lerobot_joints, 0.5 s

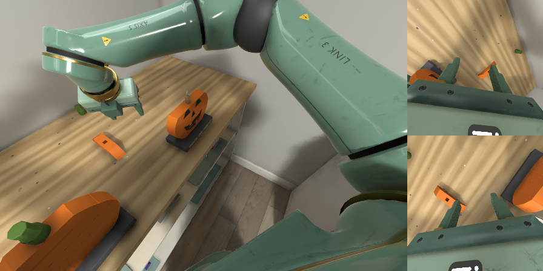R joints 118 6 -102 86 -128 98 65, 574 10 154, 39 -9 -92, -23 -97 0, 64. L joints 125 66 -84 121 136 -123 -15, 473 309 269, 33 5 -94, 88 -37 29, 63. Torso joints 231. Base. Camera 182 -34 459, 56 -28 -78, -45 -89 0
{"right_j1.pos": 117.8, "right_j2.pos": 5.8, "right_j3.pos": -102.3, "right_j4.pos": 86.4, "right_j5.pos": -128.0, "right_j6.pos": 97.9, "right_j7.pos": 64.9, "right_grip.pos": 58, "left_j1.pos": 125.2, "left_j2.pos": 66.4, "left_j3.pos": -84.3, "left_j4.pos": 121.2, "left_j5.pos": 136.0, "left_j6.pos": -122.5, "left_j7.pos": -14.5, "left_grip.pos": 58, "t1.pos": 231.3, "forward.pos": 0.0, "left.pos": 0.0, "turn_left.pos": 0.0}

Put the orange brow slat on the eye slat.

{"right_j1.pos": 113.2, "right_j2.pos": 0.8, "right_j3.pos": -100.9, "right_j4.pos": 79.1, "right_j5.pos": -126.0, "right_j6.pos": 87.4, "right_j7.pos": 48.2, "right_grip.pos": 58, "left_j1.pos": 125.2, "left_j2.pos": 66.4, "left_j3.pos": -84.3, "left_j4.pos": 121.2, "left_j5.pos": 136.0, "left_j6.pos": -122.5, "left_j7.pos": -14.6, "left_grip.pos": 58, "t1.pos": 231.4, "forward.pos": 0.0, "left.pos": 0.0, "turn_left.pos": 0.0}
